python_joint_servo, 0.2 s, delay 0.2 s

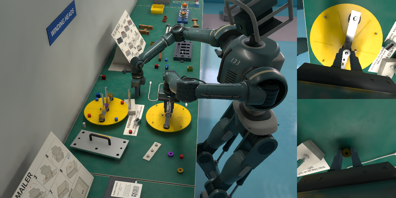R joints 77 49 -102 75 -92 67 -132, 514 -341 19, 0 1 -100, -35 -94 0, 25. L joints 93 -3 -113 90 -86 67 -15, 373 -84 85, 0 0 -100, 96 -27 0, 22. Torso joints 423. Base. Camera 627 1189 1135, -9 -79 -60, -99 12 0
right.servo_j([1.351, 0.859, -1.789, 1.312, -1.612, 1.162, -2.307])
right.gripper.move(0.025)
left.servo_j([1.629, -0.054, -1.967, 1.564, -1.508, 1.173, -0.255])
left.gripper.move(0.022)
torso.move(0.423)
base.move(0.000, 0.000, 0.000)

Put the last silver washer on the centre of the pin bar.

right.servo_j([1.481, 0.922, -1.753, 1.485, -1.601, 1.311, -2.518])
right.gripper.move(0.001)
left.gripper.move(0.000)
